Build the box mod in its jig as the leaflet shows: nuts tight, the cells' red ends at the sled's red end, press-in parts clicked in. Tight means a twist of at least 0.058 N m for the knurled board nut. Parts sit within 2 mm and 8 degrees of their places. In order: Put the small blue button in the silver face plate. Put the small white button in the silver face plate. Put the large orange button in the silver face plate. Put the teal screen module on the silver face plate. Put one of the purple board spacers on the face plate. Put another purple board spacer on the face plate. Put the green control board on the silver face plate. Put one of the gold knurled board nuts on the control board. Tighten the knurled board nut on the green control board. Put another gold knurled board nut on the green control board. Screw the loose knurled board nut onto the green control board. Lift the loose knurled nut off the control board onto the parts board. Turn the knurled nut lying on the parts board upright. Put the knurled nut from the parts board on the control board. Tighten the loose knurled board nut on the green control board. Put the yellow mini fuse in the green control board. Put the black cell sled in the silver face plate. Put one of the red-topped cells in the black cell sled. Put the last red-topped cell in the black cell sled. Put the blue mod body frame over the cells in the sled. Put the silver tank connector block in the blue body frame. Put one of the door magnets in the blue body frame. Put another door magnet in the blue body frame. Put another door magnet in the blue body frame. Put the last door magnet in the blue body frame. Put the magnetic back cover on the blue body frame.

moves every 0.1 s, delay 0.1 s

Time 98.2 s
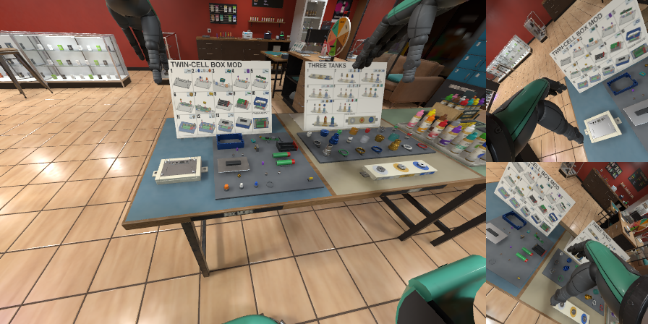C542 R571516344500600500474500596096t515488623i521606624m504606625r487607622l472604602e617524272 L453524352500600499525500403096t515512623i521394624m504394625r487393622l472396602e411515270 E485533

hold
L496500498500498500500
L489500496500496500500
L482500493500494500500
L477499491500494500500
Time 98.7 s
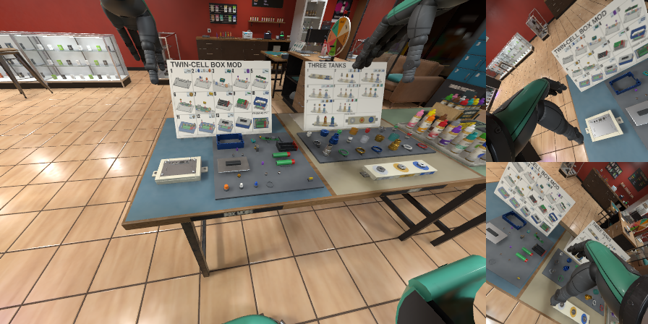C542 R571516344499600500474500596096t515488623i521606624m504606625r487607622l472604602e617524272 L450524351500600499529500404096t515512623i521394624m504394625r487393622l472396602e409516270 E485533

L474499489500494500500
R500499499 L472499487500494500500
L469500485500493500500
L467500484500493500500
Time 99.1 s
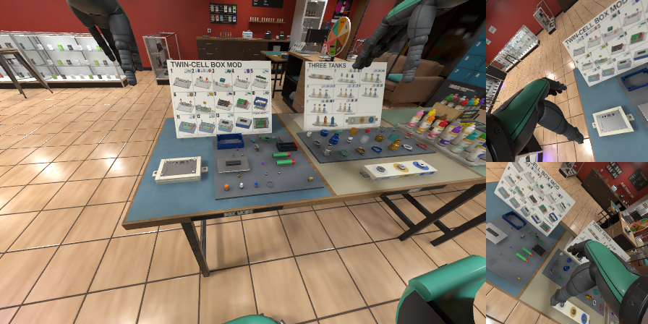C542 R571516344499600500474500596096t515488623i521606624m504606625r487607622l472604602e617524272 L438524345500600500539500408096t515512623i521394624m504394625r487393622l472396602e401518264 E485533

L466500482499494500500e478502480
L465499480499494500500
L464499478500493500500
L464500477500493500500
